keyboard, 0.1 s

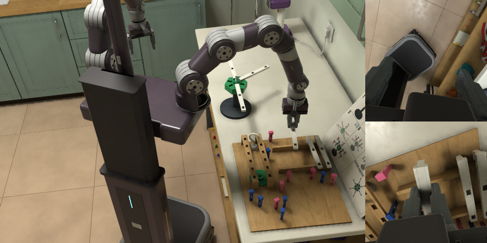R 365 1231 1275, 1 100 0, 100 -1 -8, 17. L -268 1090 1694, 0 100 0, 96 0 28, 94. Base. Camera 1363, -5 68 73, 100 7 0

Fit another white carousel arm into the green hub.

R> a20 r11 w17 e4 x17
